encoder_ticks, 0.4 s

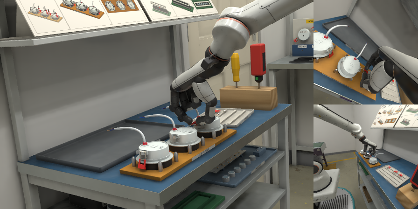R joints -20 -14 128 -36 36 20, 534 129 57, 4 -12 -99, 99 14 2, 4, tips 24 47 155, 25 81 158, 9 64 89, -15 61 80, -31 59 73. Torso joints 288. Base. Camera -223 966 372, 72 -66 -22, -69 -72 -9
1815,1890,3505,1634,2459,2273,4,24,47,155,25,81,158,9,64,89,-15,61,80,-31,59,73,288,0,0,2048

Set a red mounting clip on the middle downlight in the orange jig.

1815,1892,3508,1631,2455,2279,0,25,55,152,27,74,154,9,64,89,-15,61,80,-31,59,73,288,0,0,2048
